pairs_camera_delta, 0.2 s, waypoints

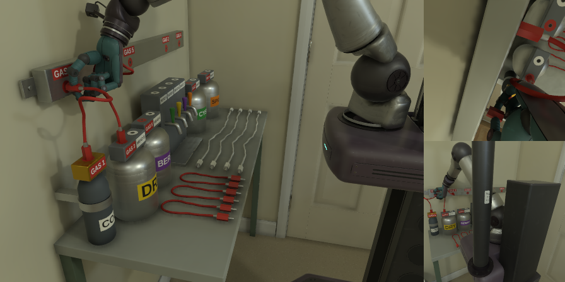R -286 -104 637, -56 61 -56, 9 72 69, 1, tips 16 37 105, 18 61 108, 7 45 63, -10 43 56, -22 41 51. Base. Camera 508, 0 -91 -41

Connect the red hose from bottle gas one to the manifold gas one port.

position x=-10 y=-8 z=+1 rotation rx=+0.4 ry=-0.7 rz=+0.6 grip=-1 thumb thumb_x=+6 thumb_y=+24 thumb_z=-18 index index_x=+6 index_y=-30 index_z=-21 middle middle_x=+0 middle_y=+0 middle_z=+0 ring ring_x=+0 ring_y=+0 ring_z=+0 little little_x=+1 little_y=+0 little_z=+0 | base forward=+0 left=+0 turn_left=+0.0
